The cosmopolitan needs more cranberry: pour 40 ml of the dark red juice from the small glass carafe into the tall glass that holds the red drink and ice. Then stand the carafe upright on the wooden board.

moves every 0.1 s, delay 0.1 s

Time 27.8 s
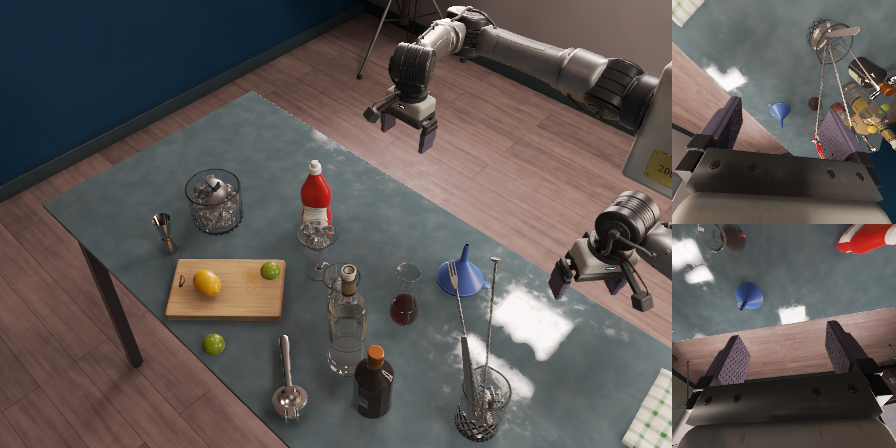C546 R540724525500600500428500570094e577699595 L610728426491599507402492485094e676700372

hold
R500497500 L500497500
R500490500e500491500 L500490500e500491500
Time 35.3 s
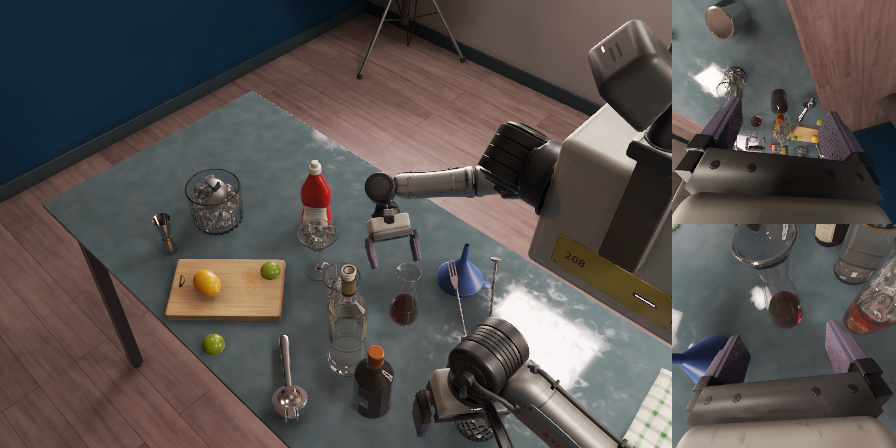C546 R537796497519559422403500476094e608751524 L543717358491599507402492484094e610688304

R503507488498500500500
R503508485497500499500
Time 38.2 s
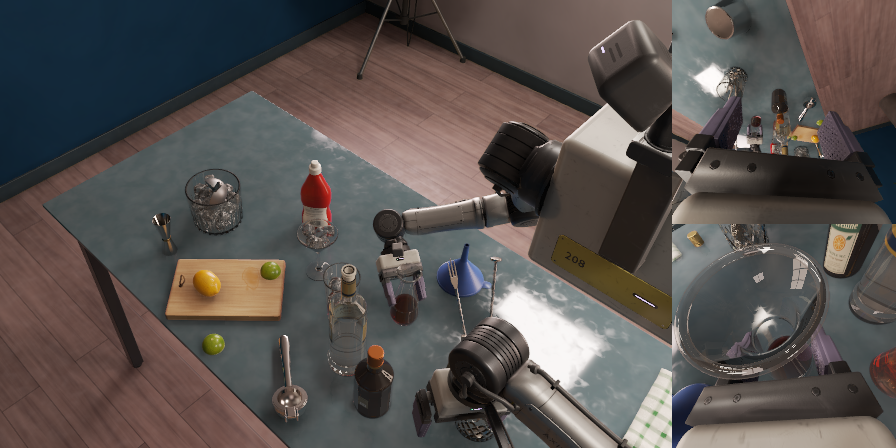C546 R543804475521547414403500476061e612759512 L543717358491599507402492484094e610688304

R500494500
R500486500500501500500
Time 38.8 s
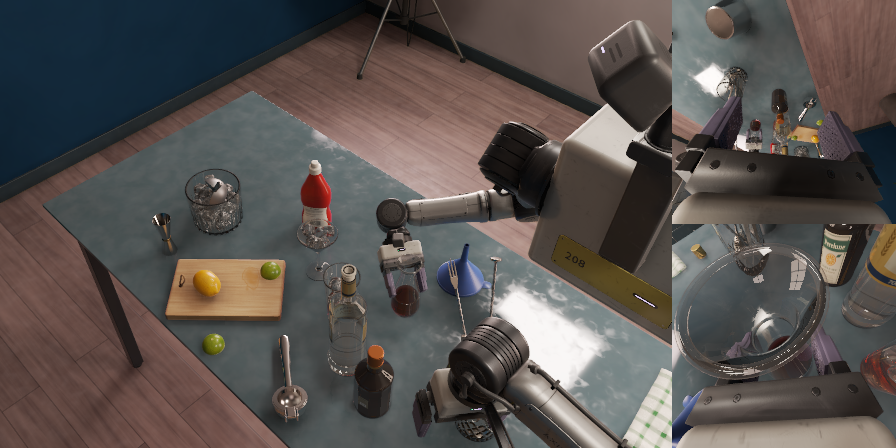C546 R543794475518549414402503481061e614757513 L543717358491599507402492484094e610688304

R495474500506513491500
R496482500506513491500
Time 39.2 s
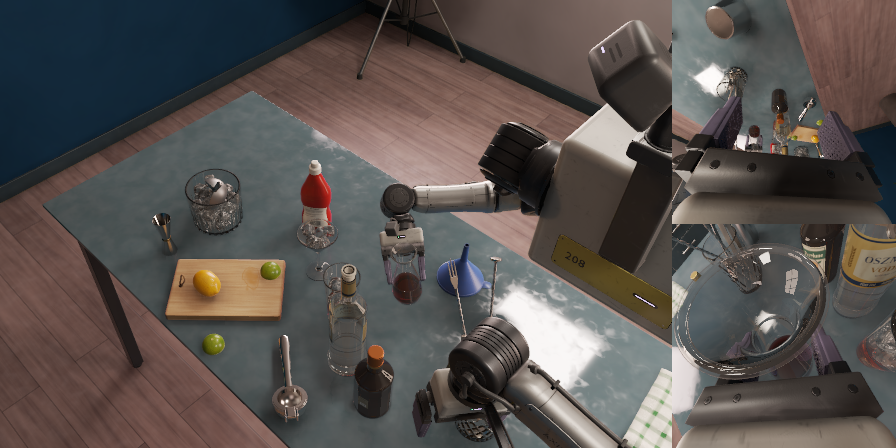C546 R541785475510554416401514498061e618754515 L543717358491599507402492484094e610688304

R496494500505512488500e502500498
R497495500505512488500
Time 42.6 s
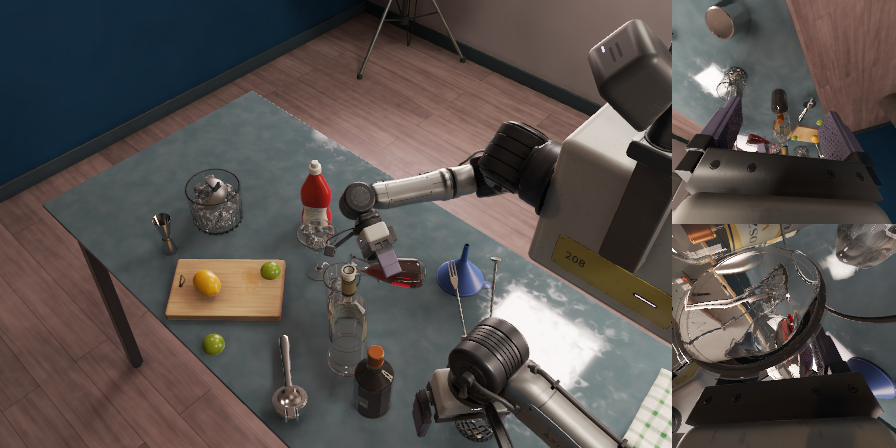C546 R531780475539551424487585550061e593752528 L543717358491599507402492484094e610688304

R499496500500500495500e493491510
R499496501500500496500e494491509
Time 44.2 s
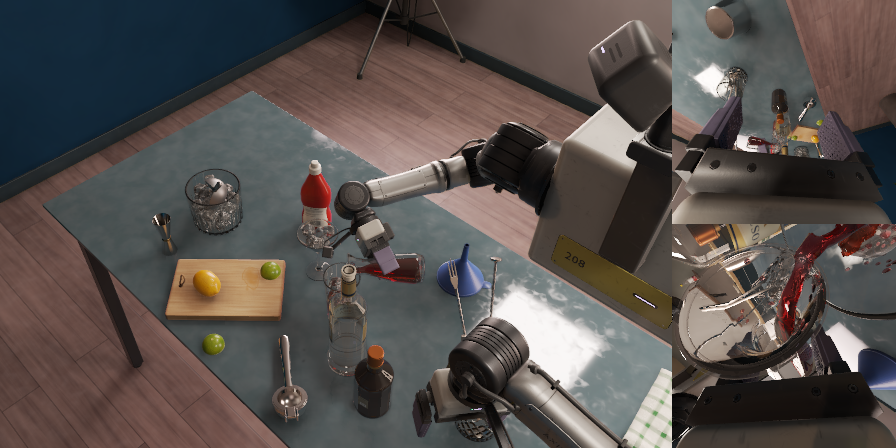C546 R531777475544546423496587550061e588748533 L543717358491599507402492484094e610689304

hold
hold
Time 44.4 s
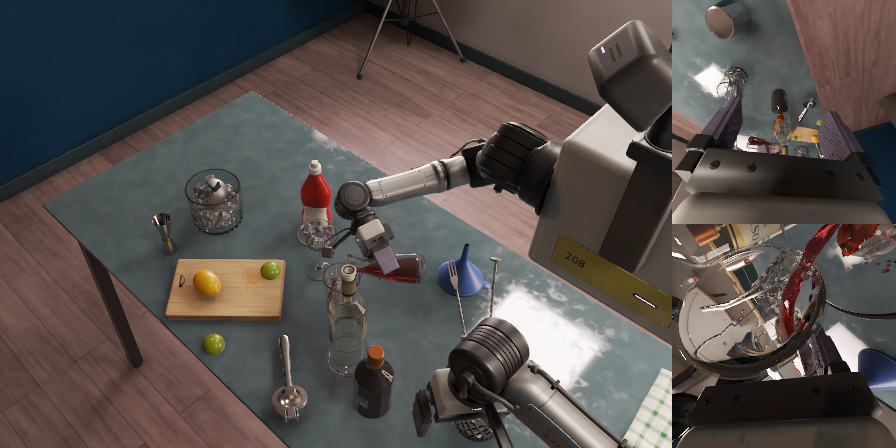C546 R531777475544546423496587550061e588748533 L543717358491599507402492484094e610689304

hold
hold
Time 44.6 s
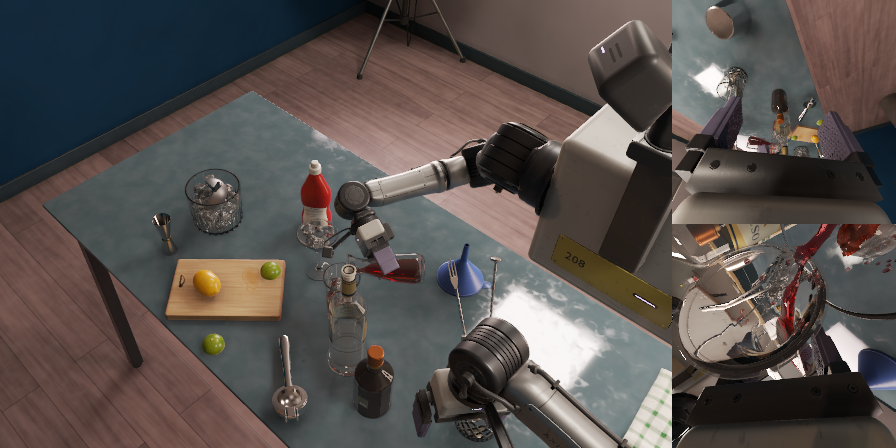C546 R531777475544546423496587550061e588748533 L543717358491599507402492484094e610689304

hold
hold
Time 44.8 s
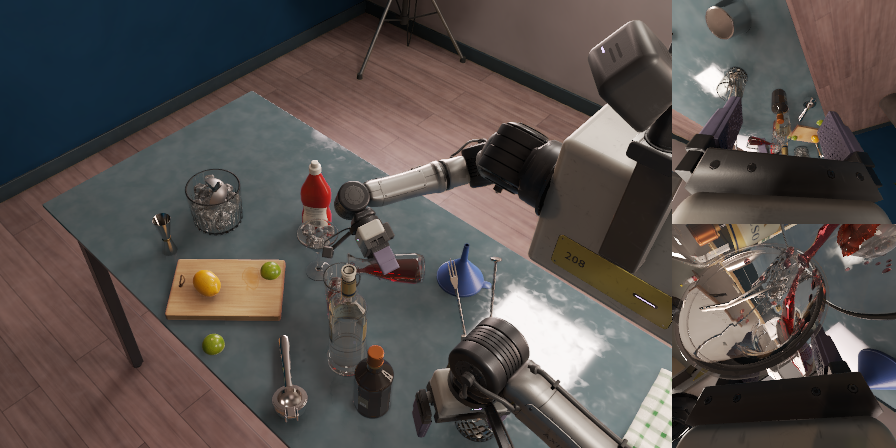C546 R531777475544546423496587550061e588748533 L543717358491599507402492484094e610689304

hold
hold
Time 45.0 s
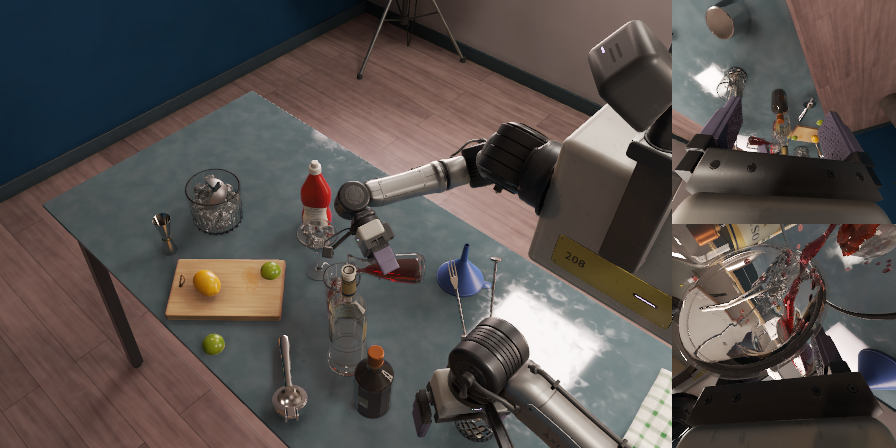C546 R531777475544546423496587550061e588748533 L543717358491599507402492484094e610689304

hold
hold
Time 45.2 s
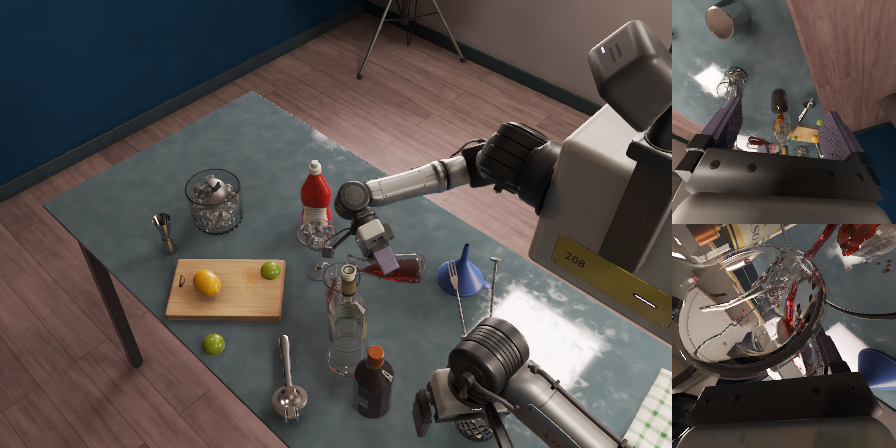C546 R531777475544546423496587550061e588748533 L543717358491599507402492484094e610689304

hold
R500501500500500502500
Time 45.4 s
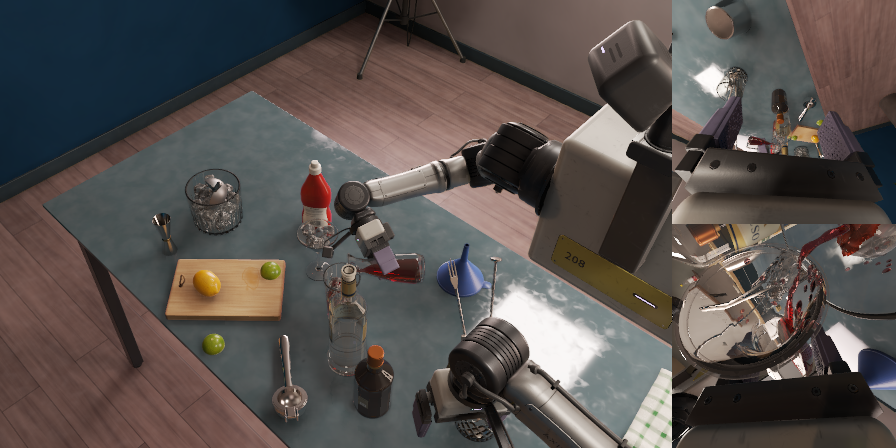C546 R531777475544546423496587550061e588748533 L543717358491599507402492484094e610689304

R500504500500500505500
R501507500500500508500
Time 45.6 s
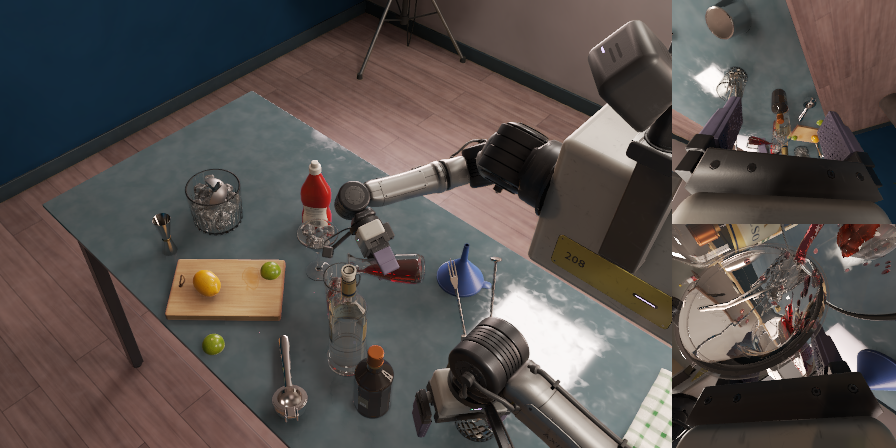C546 R531777475544547423495587550061e589748533 L543717358491599507402492484094e610689304

R501508500500500511500
R501509500500500514500
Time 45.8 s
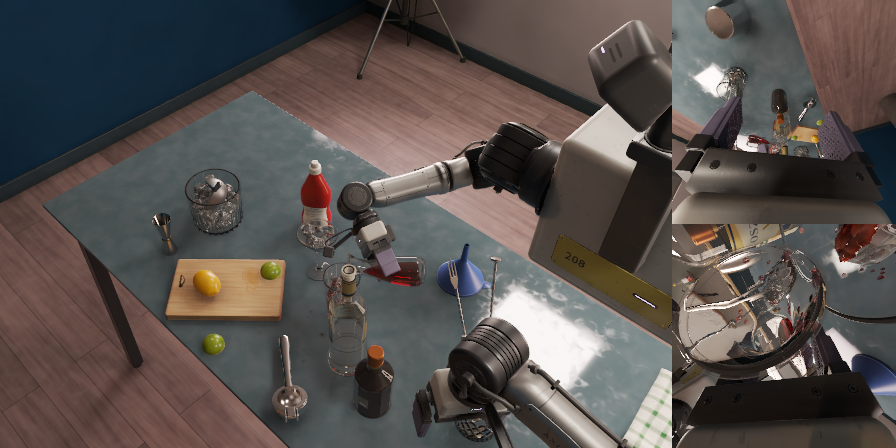C546 R531779474540550423489586550061e590748532 L543717358491599507402492484094e610689304

R501510501501500517500
R502507501501500518500
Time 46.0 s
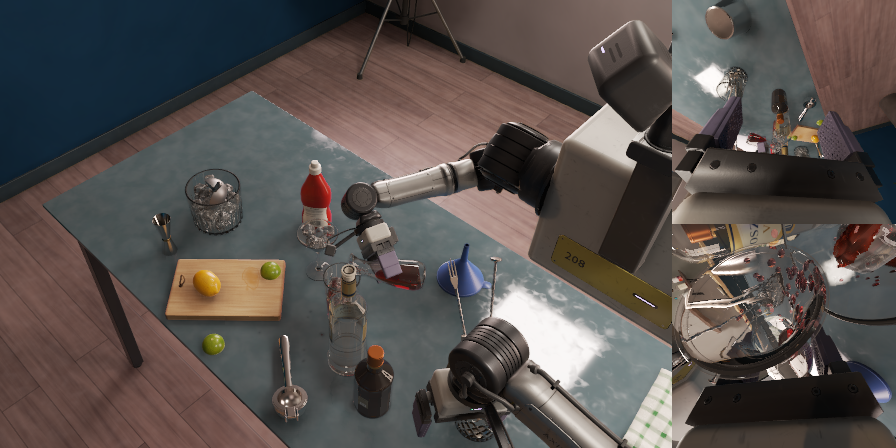C546 R531781474537553423482585550061e593749531 L543717358491599507402492484094e610689304

R503503500500500518500
R504500500500500518500
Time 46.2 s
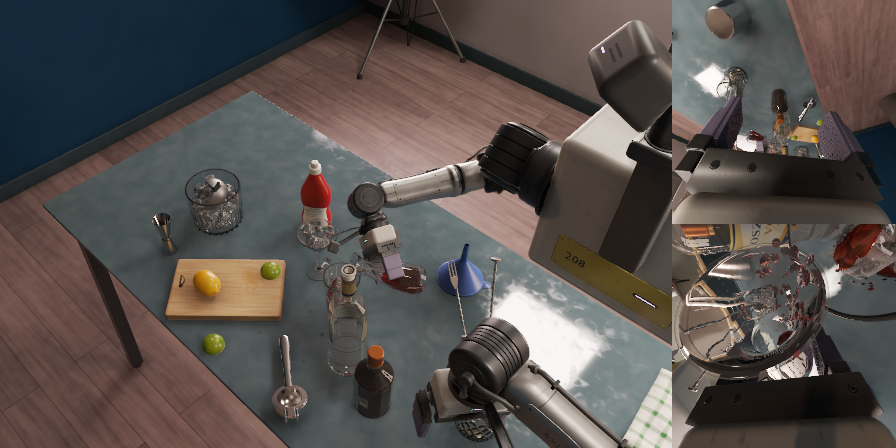C546 R532783475527559424468580550061e597749530 L543717358491599507402492484094e610689304

R505498500500500517500
R504495500500500517500
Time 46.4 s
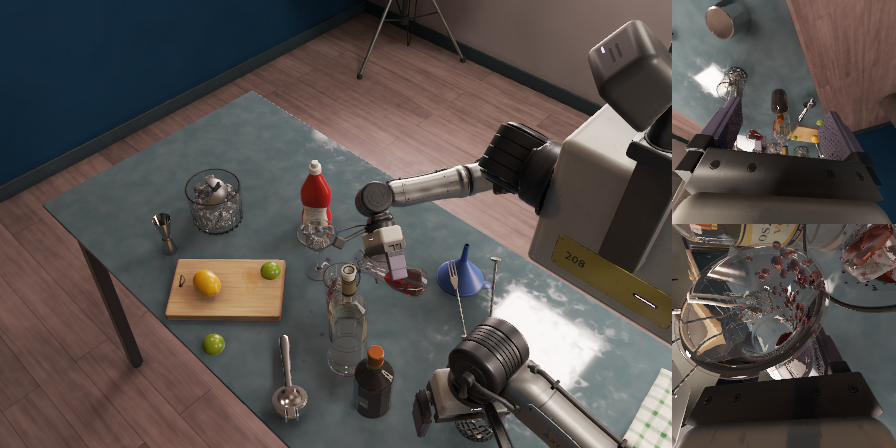C546 R533783475519562424458575551061e602749528 L543717358491599507402492484094e610689304

R503492501500500517500
R498484505500500514500
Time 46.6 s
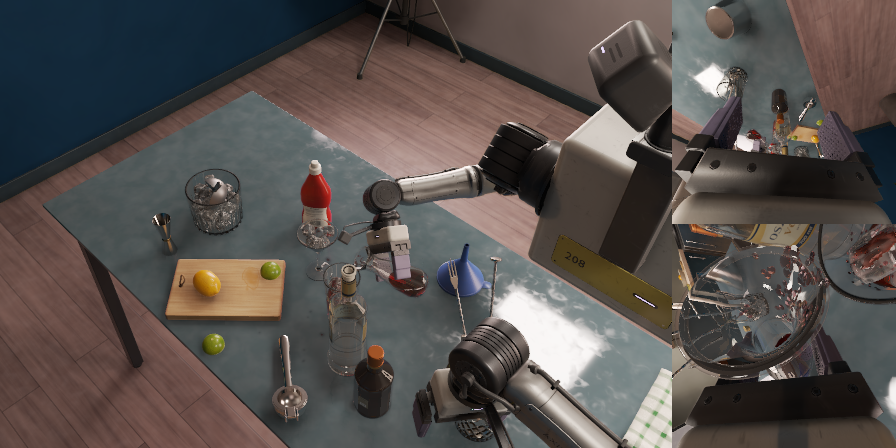C546 R534782474512564424449570550061e607749527 L543717358491599507402492484094e610689304

R491475509499500510500
R480468513499499509500
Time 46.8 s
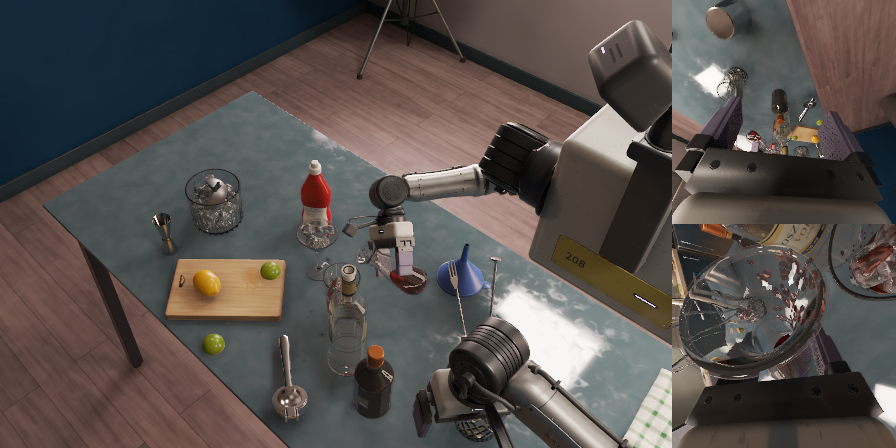C546 R533778476506565424443565551061e611748526 L544717357491599507402492484094e610689304

R471467516500498510500
R466469516500497511500
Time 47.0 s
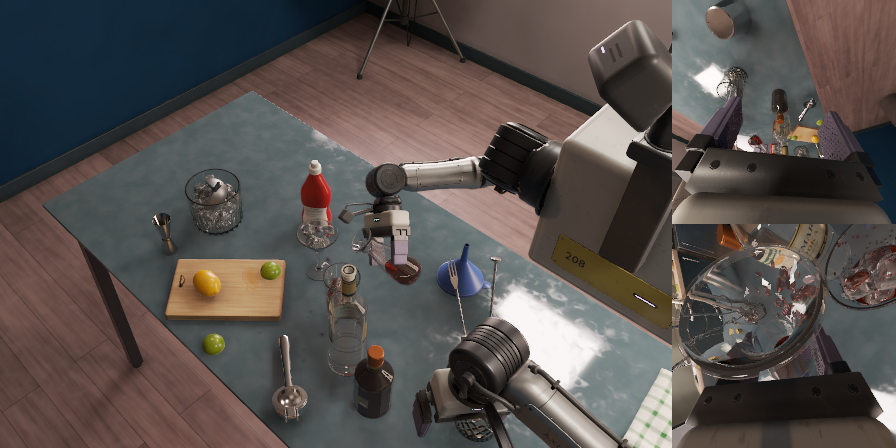C546 R530773478503564423440562550061e609747528 L544717358491599507402492484094e610689304

R463472514499496511500e468501510
R462475512499495512500
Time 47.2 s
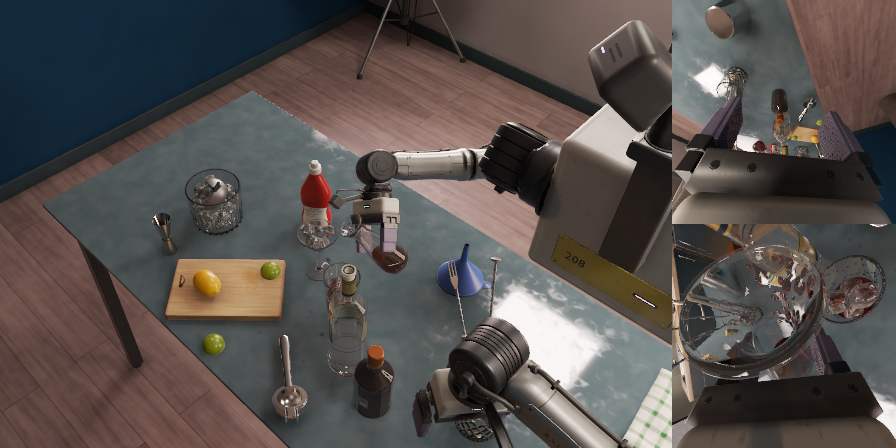C546 R521765482499564424432556548061e603746531 L543717358491599507402492484094e610689304

R460479511499495513500
R459484510499494513500
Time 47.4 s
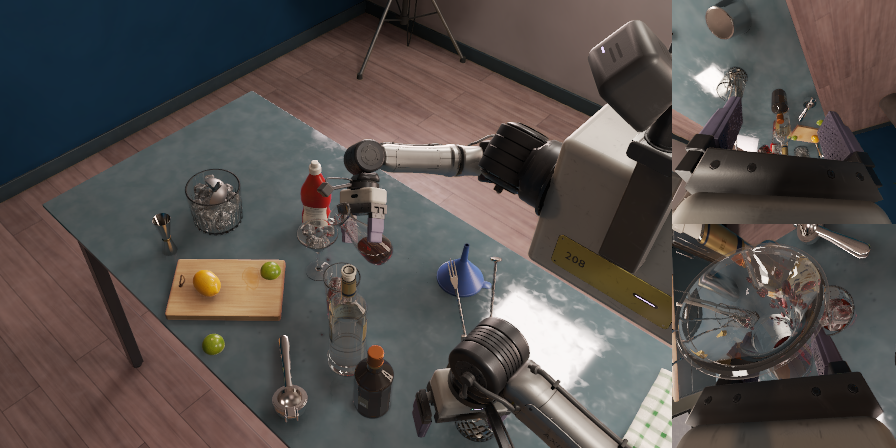C546 R513760484496564423426550545061e596746532 L543717357491599507402492484094e610688304

R458488509499494513500
R457493507498494513500
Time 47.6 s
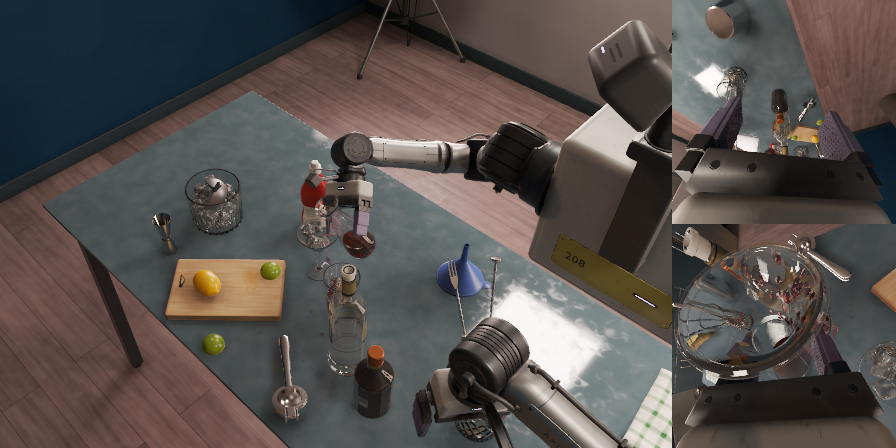C546 R505758486494562422420543541061e589747534 L544717358491599507402492484094e610688304

R457498505498494514500
R457503503498493513500
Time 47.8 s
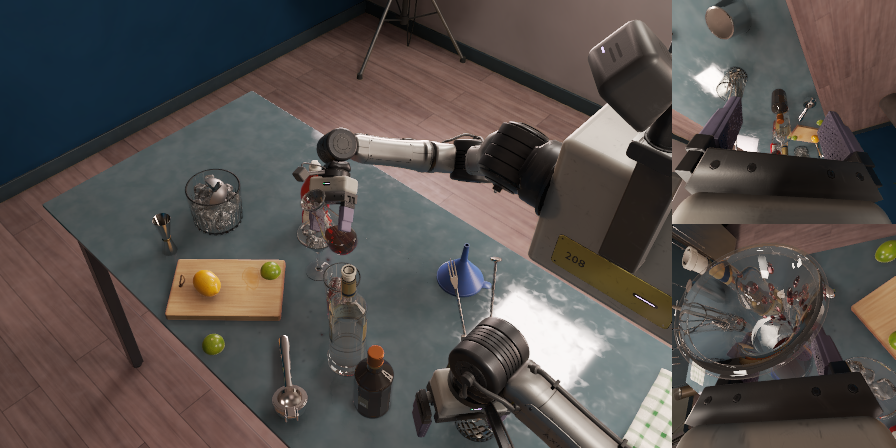C546 R496756488492561421414536537061e581747534 L543717358491599507402492484094e610688304

R457506502498493513500
R457510502497493513500
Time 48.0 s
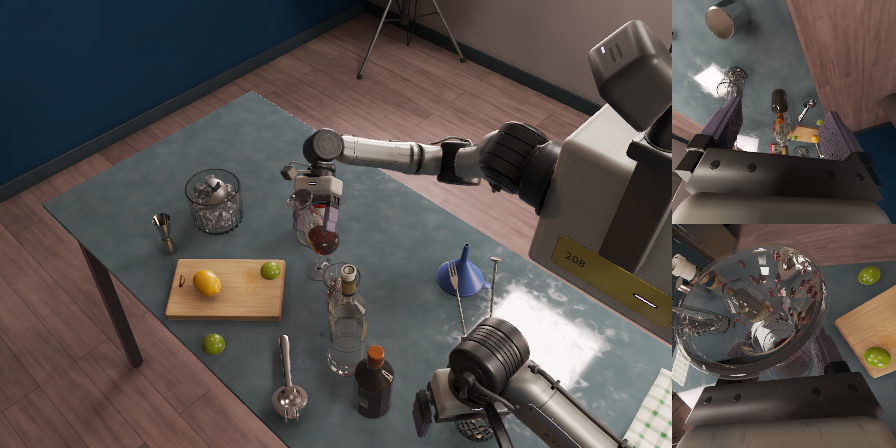C546 R487757488490559420409528532061e573748533 L544717358491599507402492484094e610688304

R458515501497493512500
R459519500497493511500
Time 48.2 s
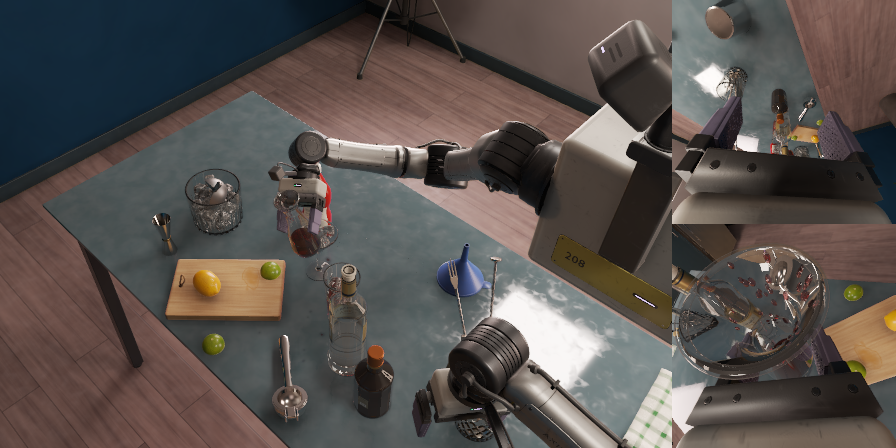C546 R479759488489556418406520526061e566749531 L543717358491599507402492484094e610688304

R460522500497494511500
R462526500497494510500
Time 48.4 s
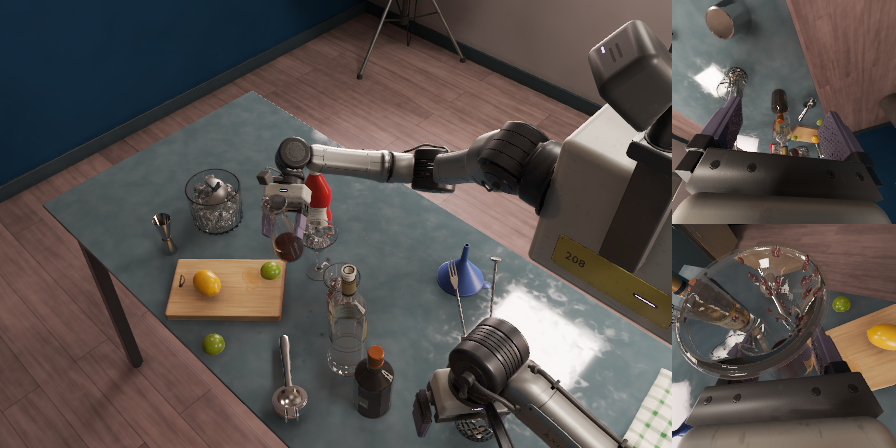C546 R470763488489553416403513521061e558750528 L543717358491599507402492484094e610688304

R463530500497494508500
R465535501498494507500
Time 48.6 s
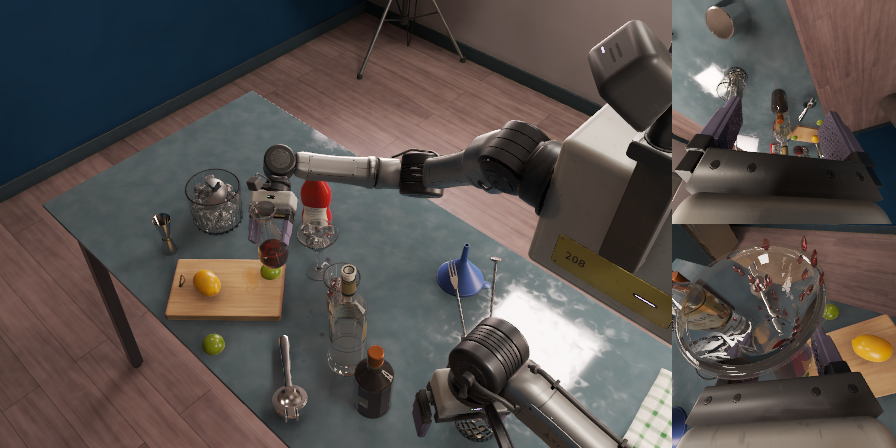C546 R463769488489550414402507516061e551750525 L544717358491599507402492484094e610688304

R469538502498495505500
R476540502499496503500
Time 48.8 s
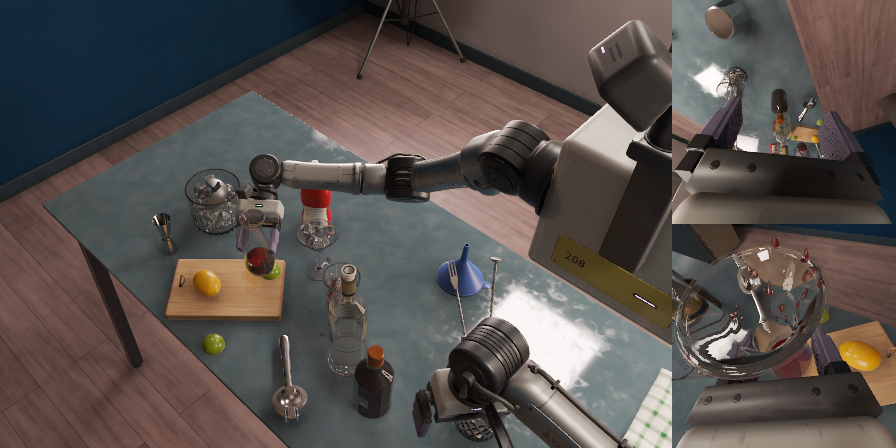C546 R455776489491548413401502512061e543750521 L543717358491599507402492484094e610688304

R482540502
R489536502
